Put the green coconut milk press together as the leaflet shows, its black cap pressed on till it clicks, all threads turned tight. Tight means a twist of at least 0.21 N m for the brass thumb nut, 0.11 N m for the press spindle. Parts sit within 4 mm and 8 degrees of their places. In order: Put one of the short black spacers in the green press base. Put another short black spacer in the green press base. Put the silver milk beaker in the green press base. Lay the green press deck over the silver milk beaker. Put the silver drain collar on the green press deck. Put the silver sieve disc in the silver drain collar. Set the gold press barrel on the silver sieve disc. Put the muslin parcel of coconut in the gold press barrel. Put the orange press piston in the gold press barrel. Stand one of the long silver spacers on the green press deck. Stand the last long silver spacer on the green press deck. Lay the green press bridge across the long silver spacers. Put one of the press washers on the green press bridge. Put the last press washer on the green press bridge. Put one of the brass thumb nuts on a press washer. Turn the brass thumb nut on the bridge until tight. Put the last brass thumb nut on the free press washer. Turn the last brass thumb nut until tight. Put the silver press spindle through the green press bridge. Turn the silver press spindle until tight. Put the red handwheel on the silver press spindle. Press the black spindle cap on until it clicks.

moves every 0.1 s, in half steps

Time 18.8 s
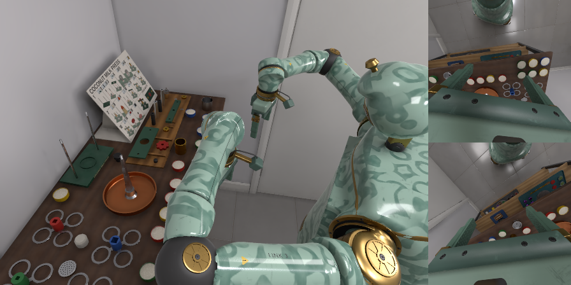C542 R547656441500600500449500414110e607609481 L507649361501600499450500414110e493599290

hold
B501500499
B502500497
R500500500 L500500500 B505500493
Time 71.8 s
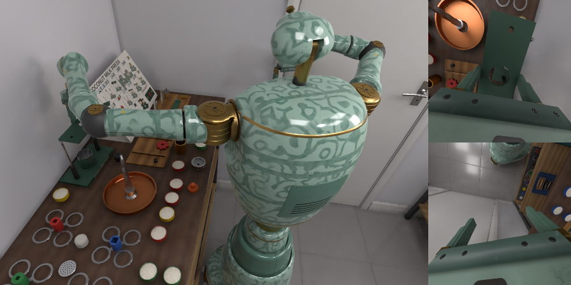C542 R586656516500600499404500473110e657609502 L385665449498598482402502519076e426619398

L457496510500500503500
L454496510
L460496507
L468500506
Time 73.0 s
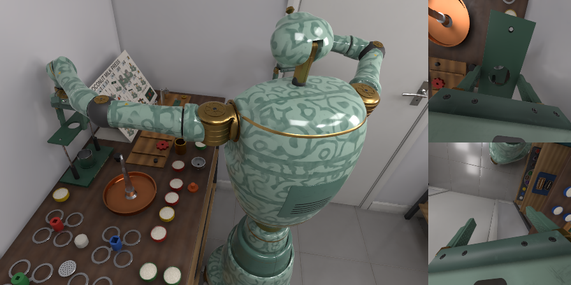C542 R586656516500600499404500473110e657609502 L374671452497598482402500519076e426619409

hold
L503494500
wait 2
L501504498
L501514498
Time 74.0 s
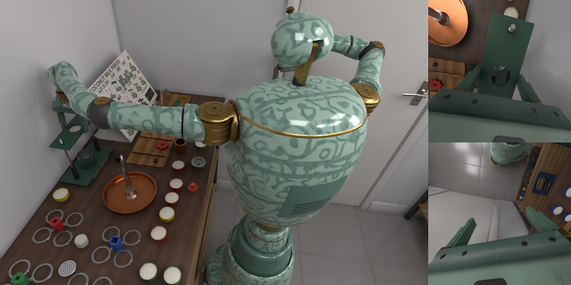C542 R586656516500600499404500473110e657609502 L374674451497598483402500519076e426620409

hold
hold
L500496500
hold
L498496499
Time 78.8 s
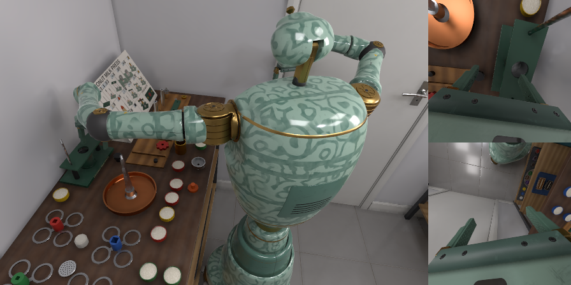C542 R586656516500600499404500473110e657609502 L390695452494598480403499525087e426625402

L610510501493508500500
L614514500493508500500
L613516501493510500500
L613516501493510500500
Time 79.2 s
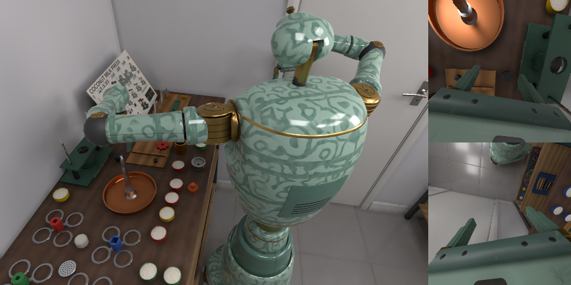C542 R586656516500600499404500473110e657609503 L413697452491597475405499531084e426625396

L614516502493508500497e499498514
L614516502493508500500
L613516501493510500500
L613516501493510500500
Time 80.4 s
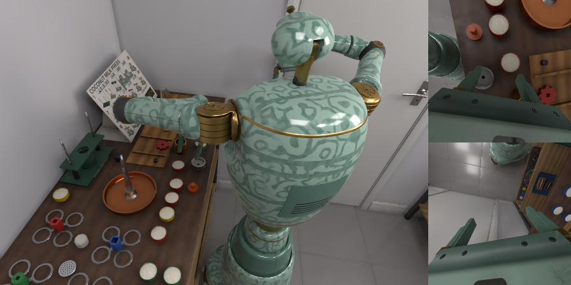C542 R586656516500600500404500473110e657609502 L482707453480592465414500550075e434634433

L567508501496504502500
L546506500497502500500
L526502500498502499500
L510500500
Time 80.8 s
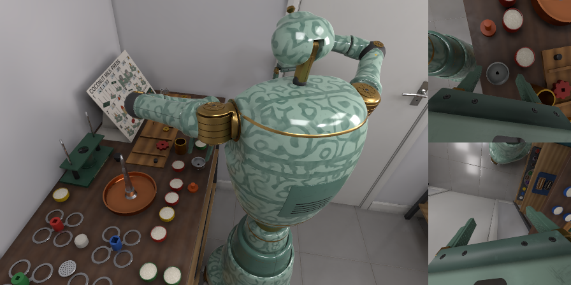C542 R586656516500600499404500473110e657609502 L491708454478591464415500552075e440636444

hold
L500500500
hold
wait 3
L498500499
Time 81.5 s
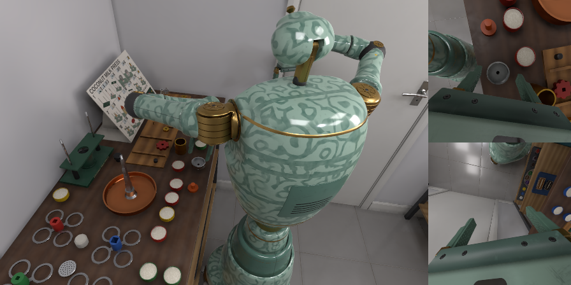C542 R586656516500600499404500473110e657609502 L491708454479591464415500552075e440636444

hold
hold
hold
L498508499
L500518497
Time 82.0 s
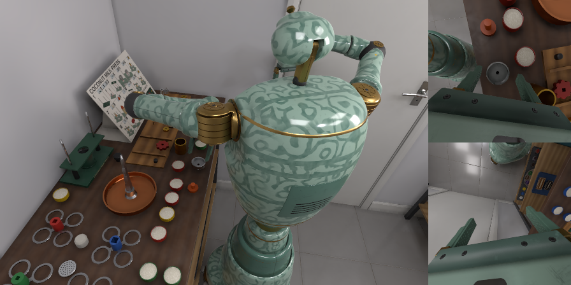C542 R586656516500600499404500473110e657609502 L491709454479591464415500552075e440637443

L501530496
L502538497
L501536498
L500530500
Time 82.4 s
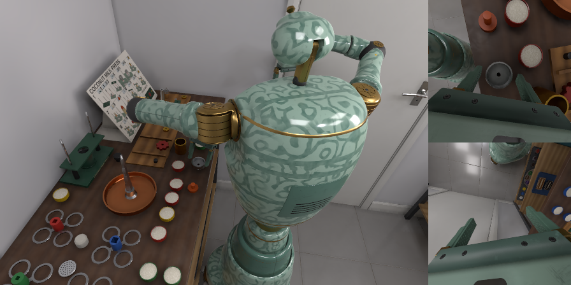C542 R586656516500600499404500473110e657609502 L491715453479591464415501552075e441642443

L500518500
L501508498
L500502500
hold
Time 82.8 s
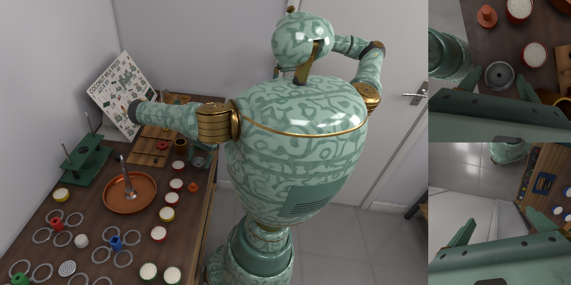C542 R586656516500600499404500473110e657609502 L491719453479591464415500552075e442643443

hold
L501498498500500500460
L501498498502500501460
L500500500502500501460
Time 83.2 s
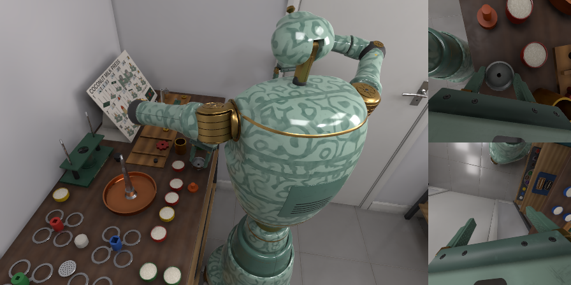C542 R586656516500600499404500473110e657609502 L491719453478591465415500552060e442643443

L500500500500500500490
L500500500500500500490
L500500500500500500490
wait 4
L496490499500502500500
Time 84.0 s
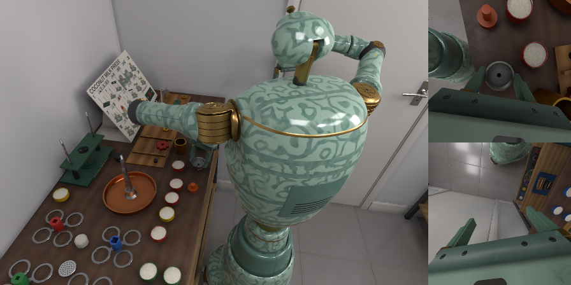C542 R586656516500600499404500473110e657609502 L491719453478591464415500552060e442643443

L488478499
L476462499500506500500
L460452499500508500500
L440448499500512500500
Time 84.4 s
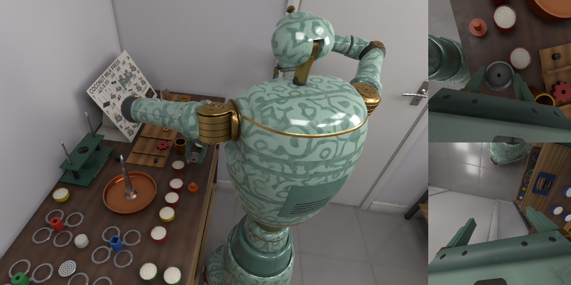C542 R586656516500600499404500473110e657609502 L486712453477591465417500555060e438638439

L421450497500518500500
L406458498500522500500
L396468498499522502500
L390476499499522502500
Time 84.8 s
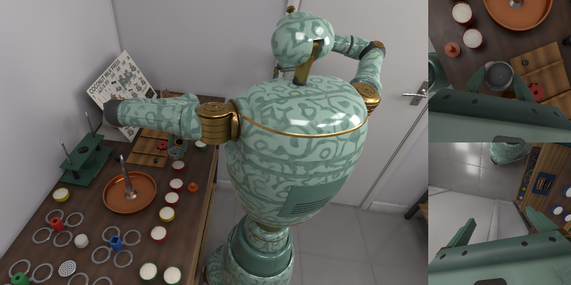C542 R586656516500600499404500473110e657609502 L467703453474591469426501567060e430630424

L387482499500524503500
L387484499502526501500
L386484500502526501500
L384484499499524502500
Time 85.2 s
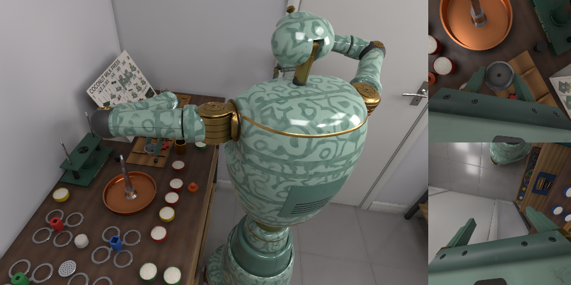C542 R586656516500600499404500473110e657609502 L443700453469592475439501579060e426627407

L384484499499524502500
L386484500502526501500
L387482499502526501500
L387482499500526503500
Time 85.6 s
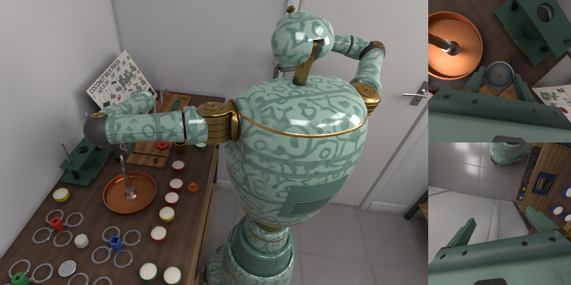C542 R586656516500600499404500473110e657609502 L419697453465592481454501589060e426625395

L386484500500524503500
L386484500502524501500
L392484500502524501500
L407486499500522503500
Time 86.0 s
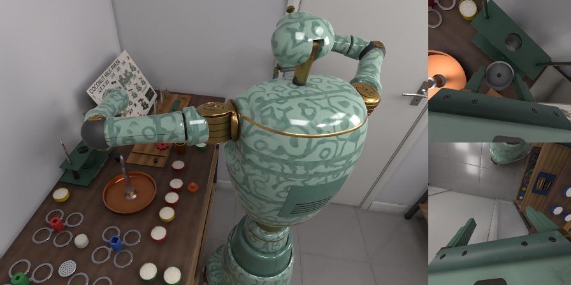C542 R586656516500600499404500473110e657609502 L395694453462592487471501596060e426624391

L423488501500518503500
L444492500500512503500
L464494500502508501500
L483496502
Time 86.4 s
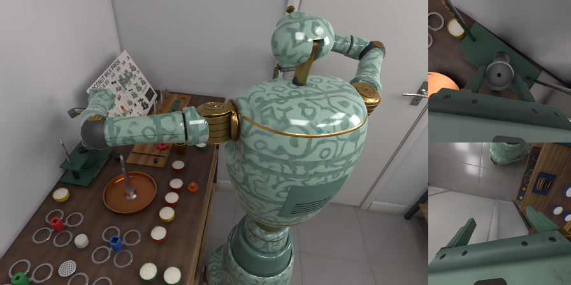C542 R586656516500600499404500473110e657609502 L382692453460592492480500598060e426623391

hold
hold
hold
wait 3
L492498497
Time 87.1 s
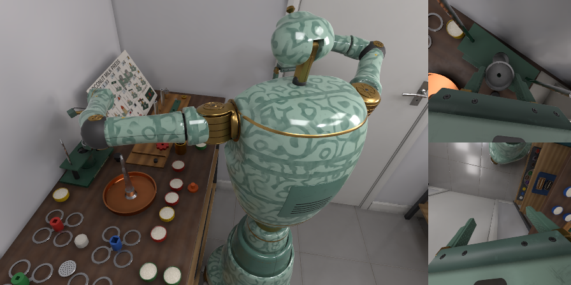C542 R586656516500600499404500473110e657609502 L382692453460591492480500598060e426624391

L484500495
L472500494
L465502493499500502500
L468504493
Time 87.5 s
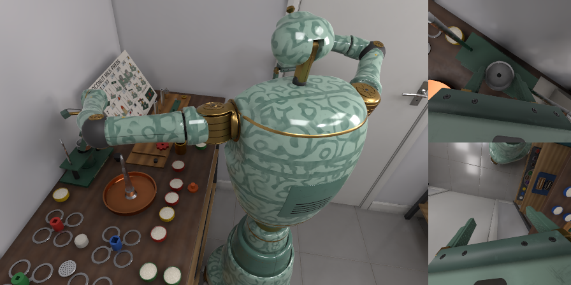C542 R586656516500600499404500473110e657609502 L375693452460591491480501598060e426624393

L479506494
L490508497
L498510499
L501512498
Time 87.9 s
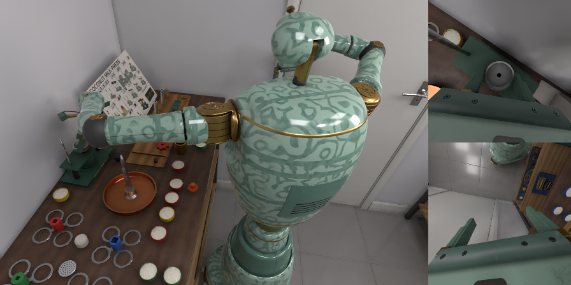C542 R586656516500600499404500473110e657609502 L373695451460591491481501598060e426625394

L501512498
L500512500
L500510500
L501508498
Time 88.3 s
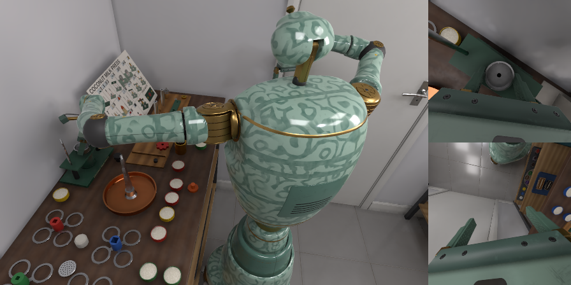C542 R586656516500600499404500473110e657609502 L373698451460591491480501598060e426625395

L503504500
L503504500
hold
hold
L500506500498500499511
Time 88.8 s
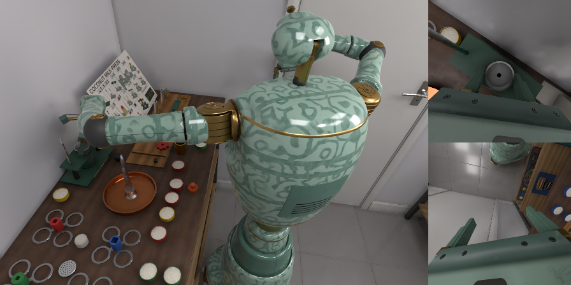C542 R586656516500600499404500473110e657609502 L373698451460591491480501598060e426625395

hold
hold
L501498498
L501490498
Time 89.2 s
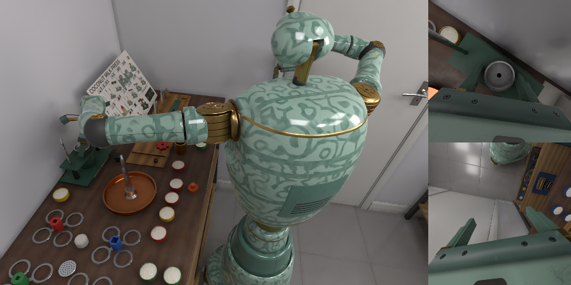C542 R586656516500600499404500473110e657609502 L373699451460591491480502598071e426626395

L501476498
L503464487501502498500
L506456469
L511466443502502497500
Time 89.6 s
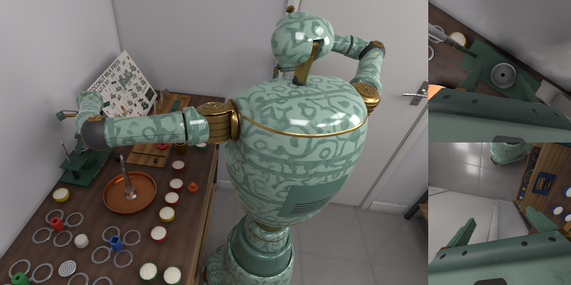C542 R586656516500600499404500473110e657609502 L374691447461592492482501598071e427623390

L515488418502504494500
Re498500499 L517506399500506493500e523482411
L517516392500506493500e530486409
L520522392500506493500
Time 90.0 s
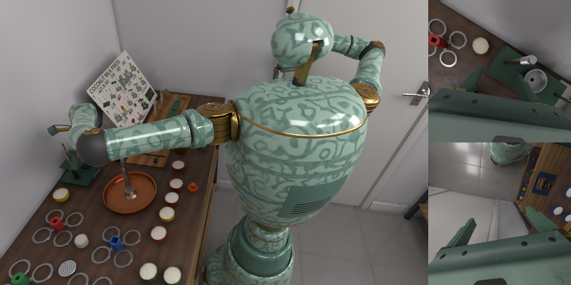C542 R586656516500600499404500473110e657609502 L377692429464593494485501599071e431619372

L520524392500506493500
L521526390500506493500
L520524392502506491500
L519524393502506491497e546490437
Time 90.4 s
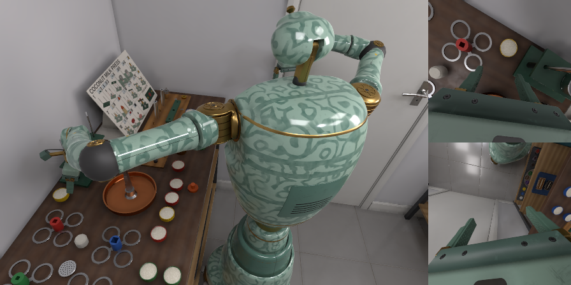C542 R586656516500600499404500473110e657608502 L382698406469595496490500599071e440615357

L520526392500506493500e544500443
L520526392500506493500e546502447
L520526392500506493500e544504453
L519526393500506493500e547506455
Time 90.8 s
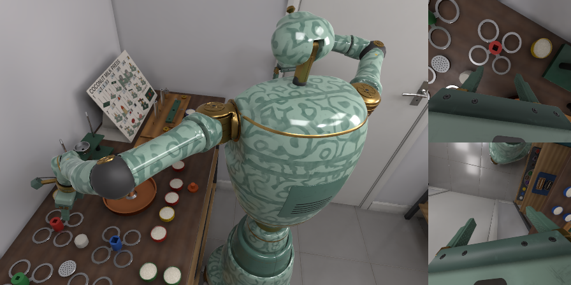C542 R586656516500600499404500473110e657608502 L387704380475597499495500600068e450615345

L519524393499506494500e542510462
L520524392498506493500e542514465
L520524392499506492500e543522467
L519526396500506493500e538522474
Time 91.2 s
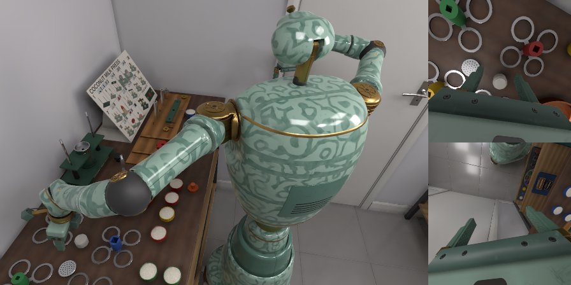C542 R586656516500600499404500473110e657608502 L391709357480598500499500600068e459618337

L519526401499506494500e531528479
L515522418499504494500
L511518440
L506510466498502499500
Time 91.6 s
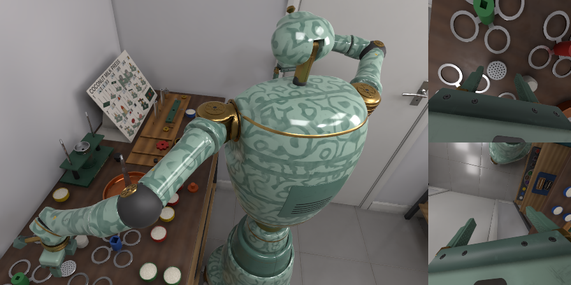C542 R586656516500600500404500473110e657608502 L393714343483598501502500600068e465624333

L503502487
hold
hold
L500500500
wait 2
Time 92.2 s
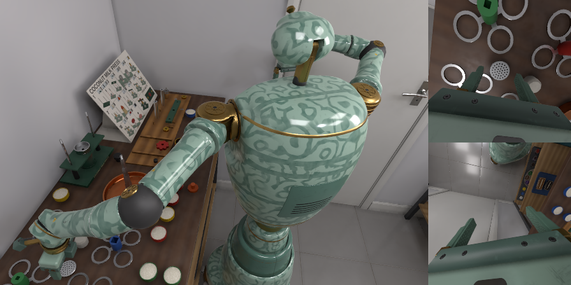C542 R586656516500600500404500473110e657608502 L394714341483599500502501600068e465624333

L500506500
L500514500
L499522502
L499526502501500498500
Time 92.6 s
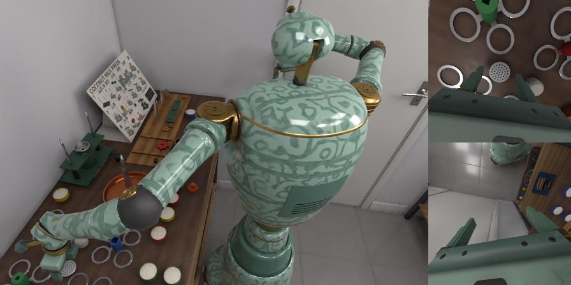C542 R586656516500600500404500473110e657608502 L394718341483599500502500600068e465626334

L499528502
L500524500
L500516500
L500506500
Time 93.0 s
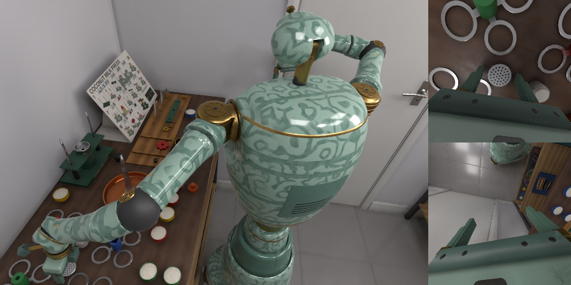C542 R586656516500600500404500473110e657608502 L393722341484599500502500600068e463630335

L500502500
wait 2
L500500500502500501460
L500500500502500501460
L501498498500500500460
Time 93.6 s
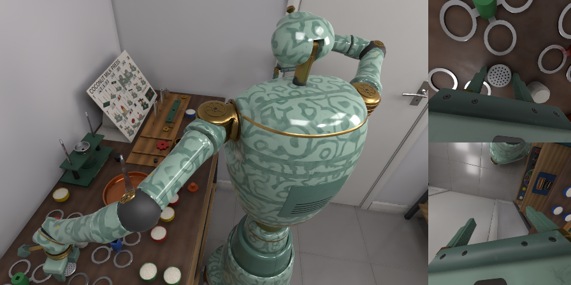C542 R586656516500600499404500473110e657608502 L393723341483599501502499600055e464630335

L501498498500500500490
L500498500500500500490
L500500500500500500490
hold
hold
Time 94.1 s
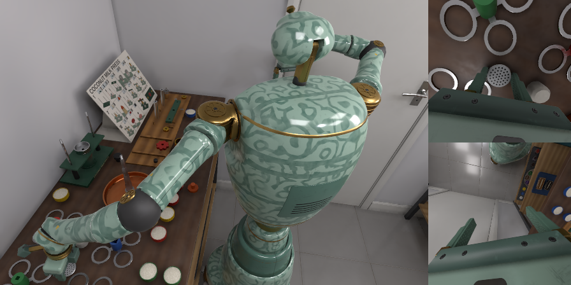C542 R586656516500600500404500473110e657608502 L393723341483599501502499600051e464630335

L500488503
L500476510500498500500
L498462526500496500500
L494454544500494500500
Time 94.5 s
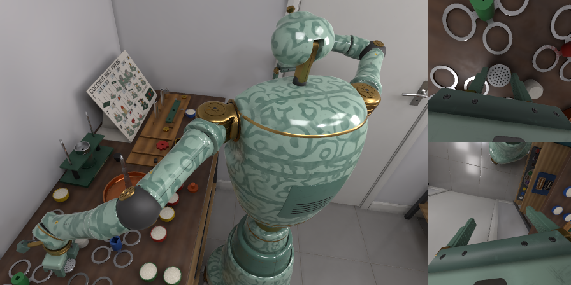C542 R586656516500600500404500473110e657608502 L393718344483599501501499600051e463626334

L492452567500492500500
L490454585500490500500
L487462599500488500500
L487468606501486498500e455474536
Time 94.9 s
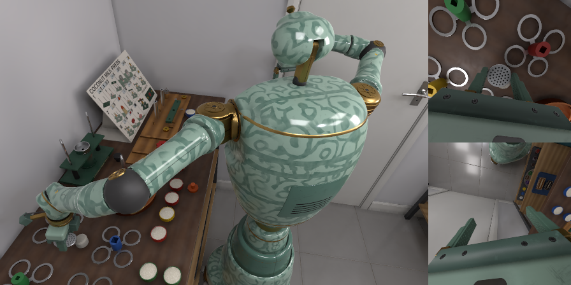C542 R586656516500600500404500473110e657608502 L391709361483599499493500600051e457616338

L485472607501486498500e455484539
L487472606500486500500e454486543
L485474607500486500500e452488549
L487474609500486500500e453494552
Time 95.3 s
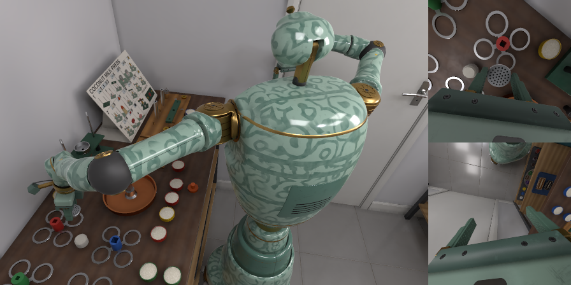C542 R586656516500600500404500473110e657608502 L388703383484599497483500599051e447613348

L485474607500486500500e453502555
L487474606500486500500
L487472606502486501500
L487472609502486501500
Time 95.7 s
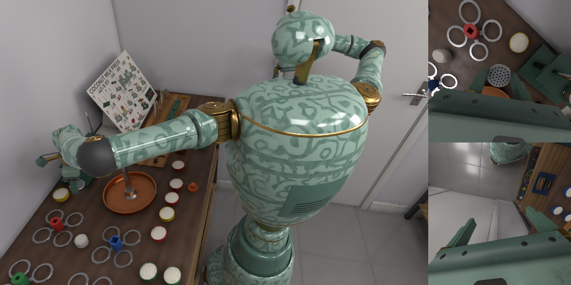C542 R586656516500600500404500473110e657608502 L385698404484599495474501597051e438614360

L485474607500488500500
L485474607500488500500
L485476607500486500500
L487480606500486500500
